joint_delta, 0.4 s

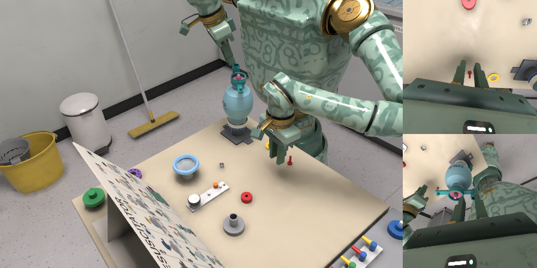R joints 120 16 -90 110 153 -96 -36, 328 18 266, -26 12 -96, -37 -93 -1, 22. L joints 54 61 -53 132 112 -122 -85, 375 262 74, 0 -1 -100, -15 -99 1, 20. Torso joints 264. Base. Camera 881 707 712, -41 -66 -63, -80 59 -10

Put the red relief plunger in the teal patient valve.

R360775532607541703488500 L500502501502500500500500 T499 B500500500
